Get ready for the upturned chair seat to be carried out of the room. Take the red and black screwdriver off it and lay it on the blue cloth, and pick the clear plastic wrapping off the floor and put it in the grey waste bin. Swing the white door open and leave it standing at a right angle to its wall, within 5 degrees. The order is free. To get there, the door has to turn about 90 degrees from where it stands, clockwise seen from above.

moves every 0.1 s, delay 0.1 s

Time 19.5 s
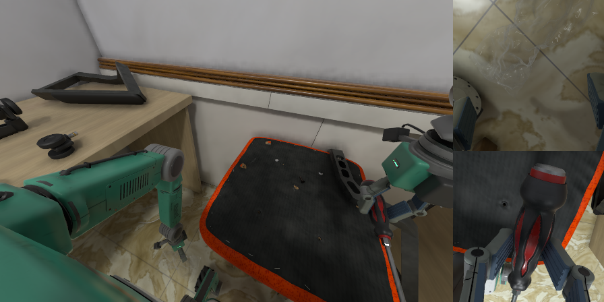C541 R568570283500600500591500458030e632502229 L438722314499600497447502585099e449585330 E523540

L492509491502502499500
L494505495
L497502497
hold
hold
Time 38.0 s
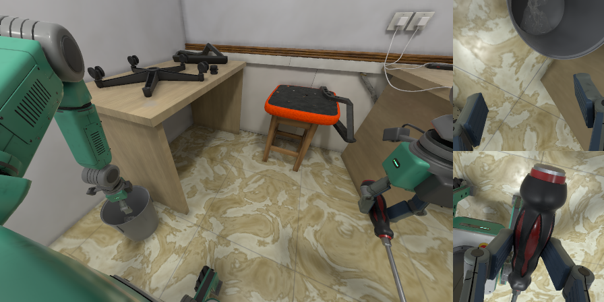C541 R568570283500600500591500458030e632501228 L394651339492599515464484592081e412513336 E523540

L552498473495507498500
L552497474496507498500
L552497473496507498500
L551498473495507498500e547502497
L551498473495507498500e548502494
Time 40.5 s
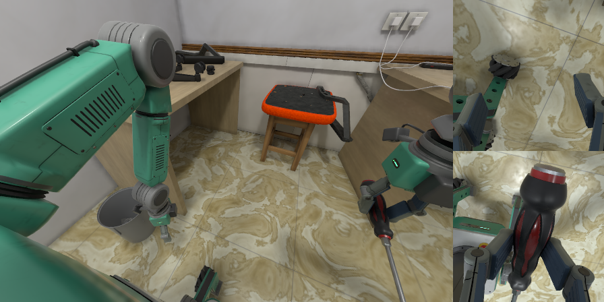C541 R568570283500600500591500458029e632501229 L444650313500600500487500599081e457515333 E523540

B516490469
B518488463
B521487458
B523485453
B525484448
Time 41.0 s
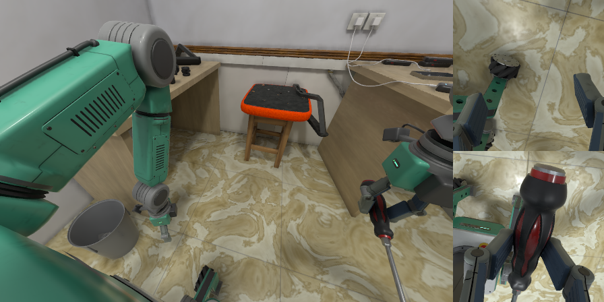C541 R568570283500600500591500458029e632501228 L444650312500600500487500599081e457515333 E523540

B527482443
B530480438
B532478434
B534477430
B536476426
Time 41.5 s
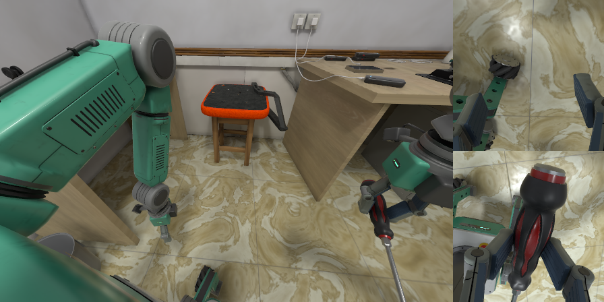C541 R568570283500600500591500458029e632501228 L444650312500600500487500599081e457515333 E523540

B537475423
B538474420
B539473418
B541471415
B542470413
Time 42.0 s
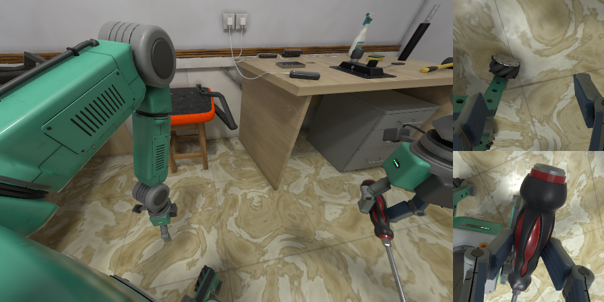C541 R568570283500600500591500458029e632501228 L444650312500600500487500599081e457515333 E523540

B543470410
B542470410
B543470409
B543469409
B544469408
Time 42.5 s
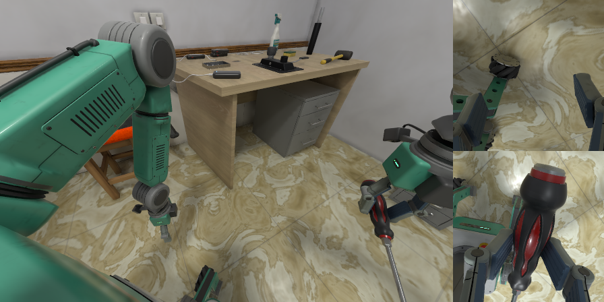C541 R568570283500600500591500458029e634501225 L444650312500600500487500599081e463515335 E523540

B544469408
B543470410
B542470411
B541471412
B541471413
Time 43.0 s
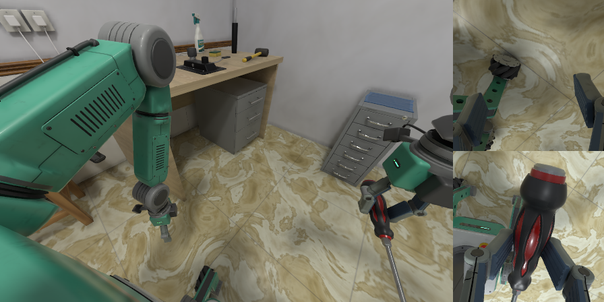C541 R568570283500600500591500458029e634501225 L444650312500600500487500599081e463515335 E523540

B540472415
B539473419
B537475422
B536475425
B535477428
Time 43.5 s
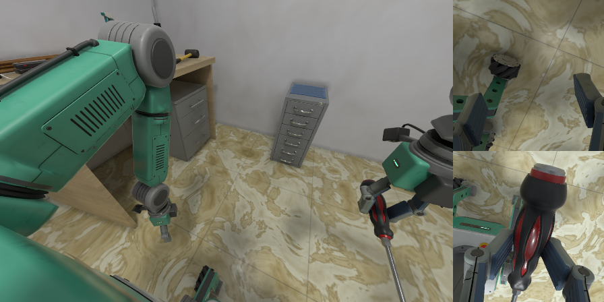C541 R568570283500600500591500458029e632501228 L443650312500600500487500599081e457515333 E523540

B533478431
B531479436
B529480440
B527482445
B524484450
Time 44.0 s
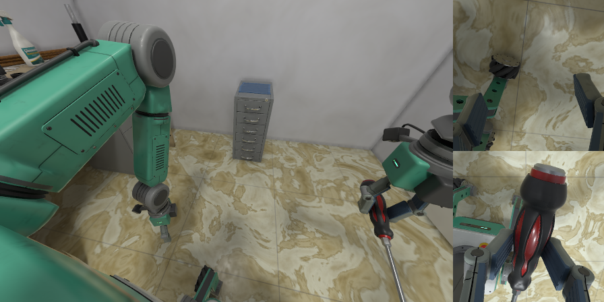C541 R568570283500600500591500458029e632501228 L443650312500600500487500599081e457515333 E523540

B522486455
B519488460
B517490466
B514491472
B511493477
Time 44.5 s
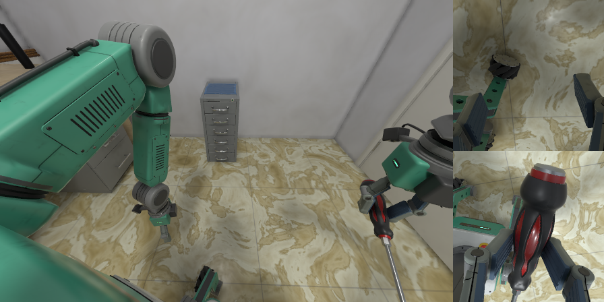C541 R568570283500600500591500458029e631501229 L443650313499600500487500599081e456515333 E523540

B508495483
B506497489
B503498495
hold
hold
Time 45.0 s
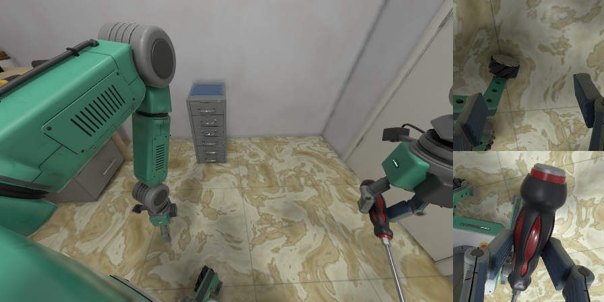C541 R568570283500600500591500458029e631501229 L443650313500600500487500599081e456515333 E523540

hold
hold
B501500500
B503502501
B508506502
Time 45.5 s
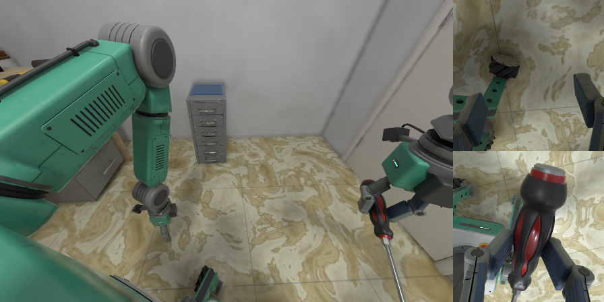C541 R568570283500600500591500458029e631501229 L443650313500600500487500599081e457515333 E523540

B513510504
B519514505
B523518507
B528521508
B532524509
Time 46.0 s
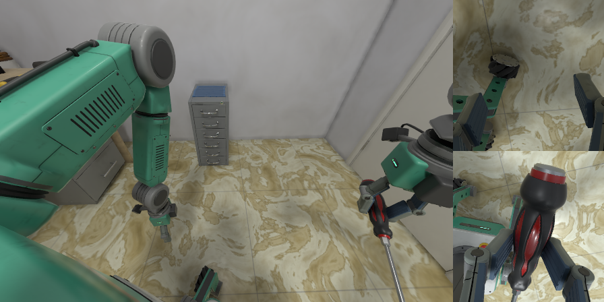C541 R568570283500600500591500458029e630501232 L443650313500600500487500599081e455515335 E523540

B537527510
B540530511
B544532513
B547535514
B550538515
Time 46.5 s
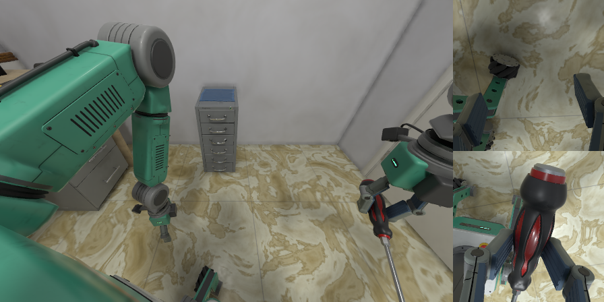C541 R568570283500600500591500458029e631501229 L443650313500600500487500599081e456515334 E523540

B553540515
B556542516
B558543517
B560545518
B561546518
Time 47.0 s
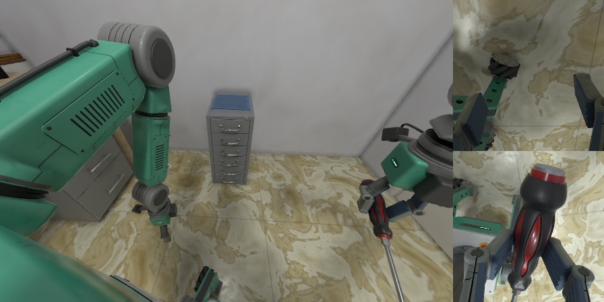C541 R568570283500600500591500458029e630501234 L443650313500600500487500599081e454515337 E523540

B563547518
B563547518
B563548518
B562548518
B562547518
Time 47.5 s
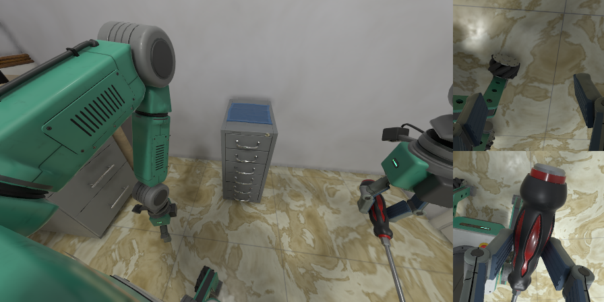C541 R568570283500600500591500458029e631501229 L443650313500600500487500599081e456515333 E523540

B561545518
B560544517
B557543516
B556542516
B553540516
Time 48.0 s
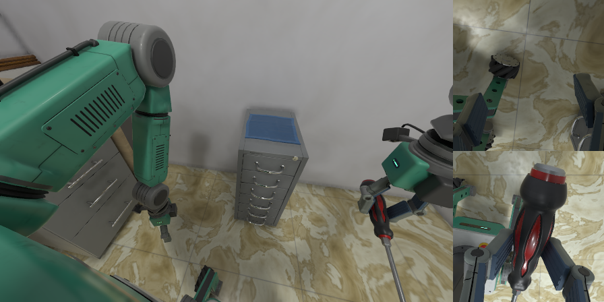C541 R568570283500600500591500458029e631501229 L443650313500600500487500599081e456515333 E523540

B550538515
B547535514
B544533512
B540530511
B536527510
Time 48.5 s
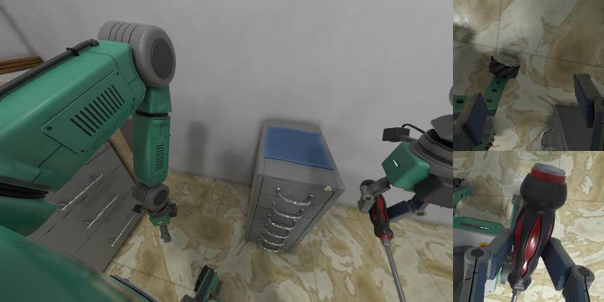C541 R568570283500600500591500458029e632501228 L443650312500600500487500599081e457515333 E523540

B532523510
B527520508
B522517507
B518513505
B513509504
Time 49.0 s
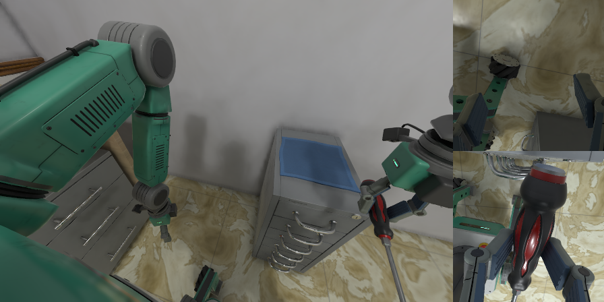C541 R568570283500600500591500458029e632501228 L443650312500600500487500599081e457515333 E523540

B508506502
hold
hold
hold
hold
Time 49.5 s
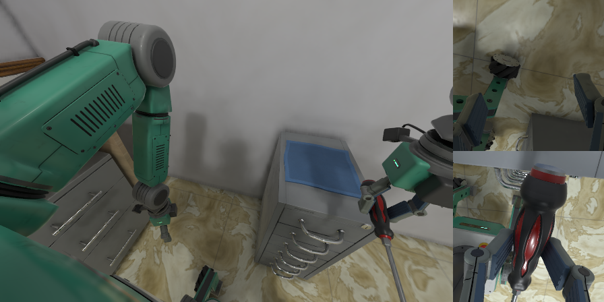C541 R568570283500600500591500458029e632501228 L444650312500600500487500599081e457515333 E523540

hold
R500498501 L500497500500501500488
R503499509500503500500 L500489502500504500500
R507500519500507500500 L500479505500507500500
R512502533500511500500 L500467509500512500500
